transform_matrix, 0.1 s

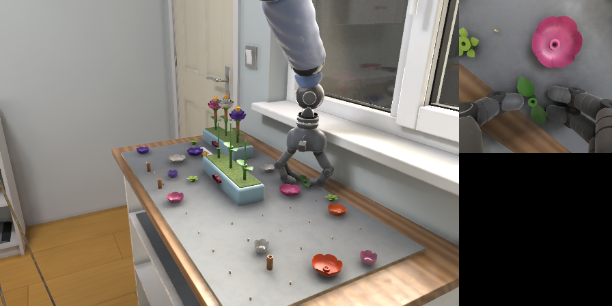R 912 -189 11, 0 1 -100, -63 78 0, 33, tips 0 -29 158, 15 27 160, -15 27 160. Base. Camera 262 -943 469, 44 83 -35, 88 -47 0
matrix: -0.779 -0.627 0.004 0.912 -0.627 0.779 0.006 -0.189 -0.007 0.002 -1.000 0.011; gripper: 0.033; thumb: 0.000 -0.029 0.158; index: 0.015 0.027 0.160; middle: -0.015 0.027 0.160
base: 0.000 0.000 0.000

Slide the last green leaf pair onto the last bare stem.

matrix: -0.778 -0.628 0.006 0.911 -0.628 0.778 0.004 -0.189 -0.007 0.000 -1.000 0.010; gripper: 0.027; thumb: 0.000 -0.026 0.159; index: 0.015 0.023 0.160; middle: -0.015 0.022 0.160
